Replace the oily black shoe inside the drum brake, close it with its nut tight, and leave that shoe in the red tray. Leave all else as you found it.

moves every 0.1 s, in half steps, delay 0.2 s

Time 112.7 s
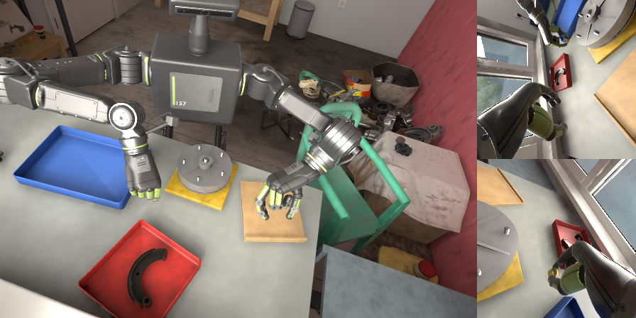C549 R469666357500600500544500410006t515532624i516561625m506544563r490541557l478541552e382617396 L548639334502584446600500504042t515482625i524425625m507424625r490460566l478461560e604639409

R526458523500480500500
R535444531500472500500
R541436535499466498500
R544440538499464498500
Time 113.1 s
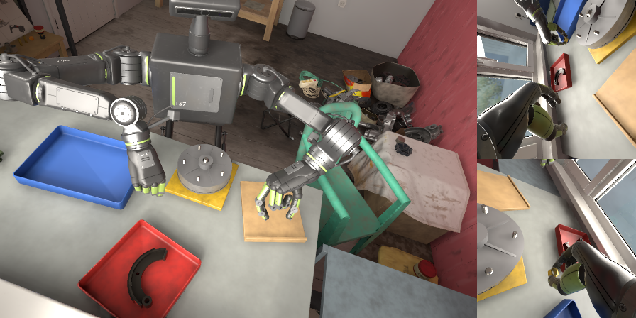C549 R472661360500600500551501414006t515532624i516561625m506545563r490542556l478542551e384614396 L548639335502584446600500504042t515482625i524425625m507424625r490460566l478461560e604639409

R548454543500464500500
R551470547500464500500
R556484549499464498500e534486483
R556492551499466498500
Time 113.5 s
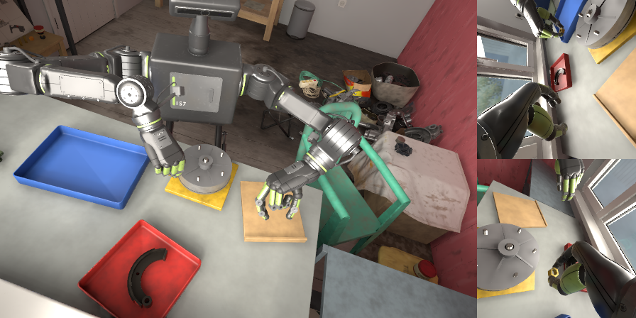C549 R482650368500600500572500430006t515532624i516561625m506545563r490542556l478542551e388610394 L548639335502584446600500504042t515482625i524425625m507424625r490460566l478461560e604639409

R556496551500466500500
R556496549502466499500
R546500540501468497500
R533508529499474498500
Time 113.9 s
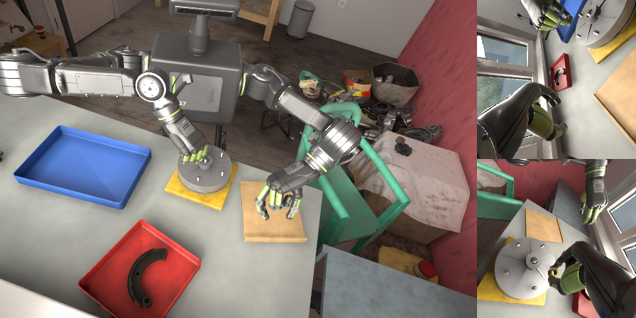C549 R494648378499600500587500451006t515532624i516561625m506545563r490542556l478542551e396607390 L548639335502584446600500504042t515482625i524425625m507424625r490460566l478461560e604639409

R516510518499484498500
R505508509500490500500
R499504504
hold
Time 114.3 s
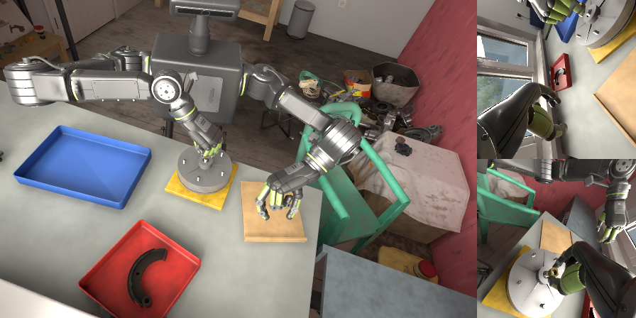C549 R502649385500600500595500468006t515532624i516561625m506545563r490542556l478542551e403609386 L548639334502584446600500504042t515482625i524425625m507424625r490460566l478461560e604639409

hold
Rt502513496r500501499
hold
R498500501
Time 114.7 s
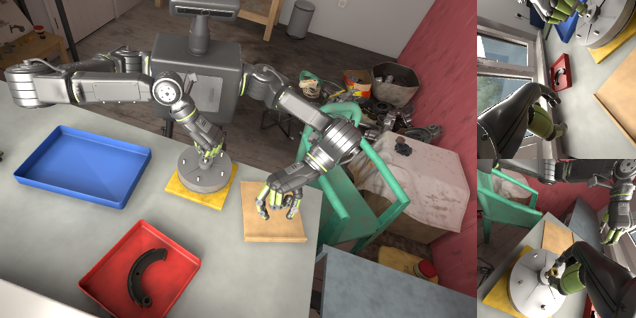C549 R502650385500600500596500471006t515532624i516561625m506545563r490542556l478542551e403610386 L548639335502584446600500504042t515482625i524425625m507424625r490460566l478461560e604639409

R498504501
R498506501
R499508503
R499508503
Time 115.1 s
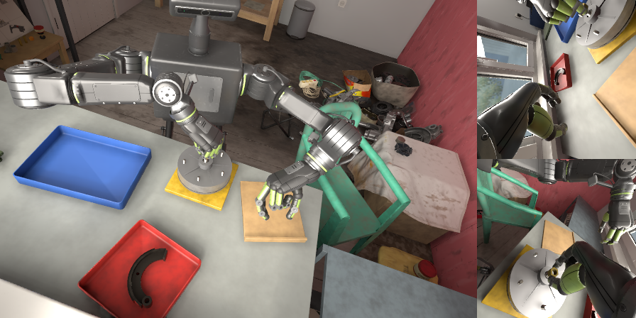C549 R502651385500600500596500470006t516532624i516561625m506545563r490543555l478542551e403610385 L548639335502584446600500504042t515482625i524425625m507424625r490460566l478461560e604639409

R499508503
R498504501
R498502501
hold
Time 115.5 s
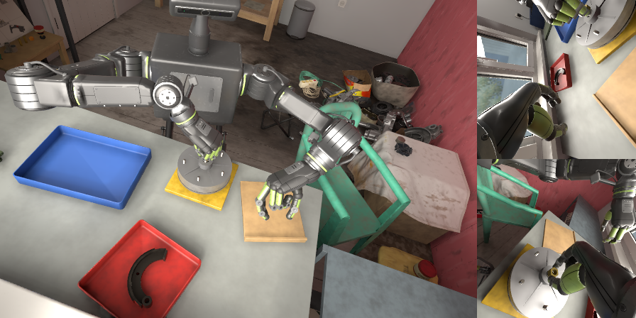C549 R502653385500600500596500470006t516532624i516560625m506545563r490543555l478542551e403611385 L548639335502584446600500504042t515482625i524425625m507424625r490460566l478461560e604639409

hold
R499500503500522500500
R499498503500546500500
R497498503500568500500e526442515
R497498503501586502500
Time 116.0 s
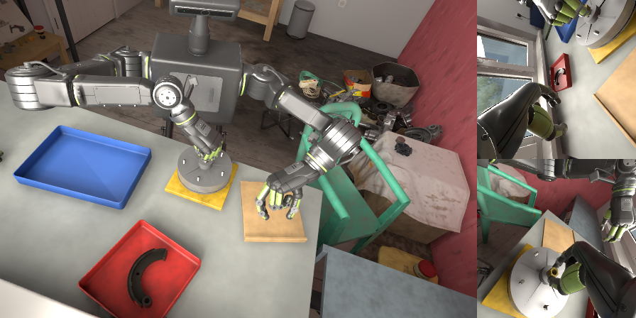C549 R502653385500600500594500465006t516532624i516560625m506545563r490543555l478542551e403610385 L548639334502584446600500504042t515482625i524425625m507424625r490460566l478461560e604639409

R499498503501598502500
R499498503500602500500
R499498503500604500500e598436523
R499498503501606502500
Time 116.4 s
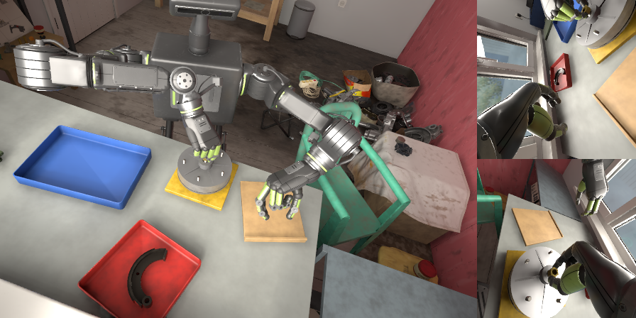C549 R502653385500600500557501418006t515532624i516561625m506545563r490543555l478542551e412597388 L548639335502584446600500504042t515482625i524425625m507424625r490460566l478461560e604639409

R499498503501606502500
R499498503501606502500e598472523
R499500503503608501500t504513496
R499500503502608499500e578514500
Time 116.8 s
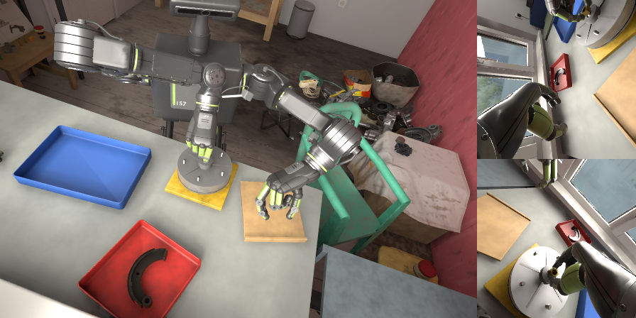C549 R502653385500600500484500401006t515532624i516560625m506545563r490543555l478542551e433586393 L548639335502584446600500504042t515482625i524425625m507424625r490460566l478461560e604639409

R499498503502606499500
R499500503503606501500
R499500503503606501500e541538485
R499500503502606499500
